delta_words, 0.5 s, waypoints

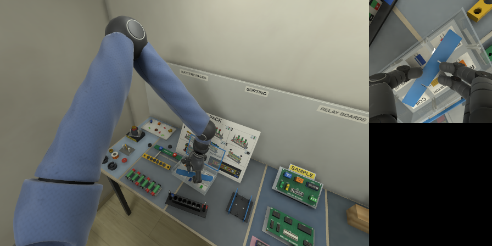R 53 830 534, -12 99 1, -26 -4 96, 32, tips 0 -28 159, 15 27 160, -15 26 160. Base. Camera 845, 1 65 76, 100 -1 0

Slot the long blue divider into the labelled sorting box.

R down 7t500500500i500500500m500500500 B500500500
